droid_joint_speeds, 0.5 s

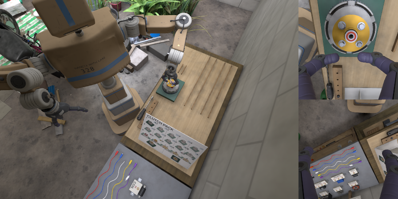R joints 144 27 -112 105 -83 46 72, 339 -227 1274, 0 0 -100, 0 100 0, 126, tips 0 -74 146, 0 74 147. L joints 93 67 -108 118 -75 -7 -6, 299 403 983, 1 0 -100, 83 56 1, 30, tips 0 24 130, 0 -23 130. Torso joints 630. Base. Camera 715 34 1961, -35 16 -92, 49 87 -4

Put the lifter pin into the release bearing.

[0.01, 0.00, 0.01, 0.00, 0.00, 0.01, 0.01, 0.00, 0.000, 0.000, 0.000, 0.000, 0.000, 0.000, -0.14, -0.63, 0.01, -0.10, 0.10, -0.20, 1.19, 0.76, 0.000, 0.000, 0.000, 0.000, 0.000, 0.000, -0.002, 0.000, 0.000, 0.000]
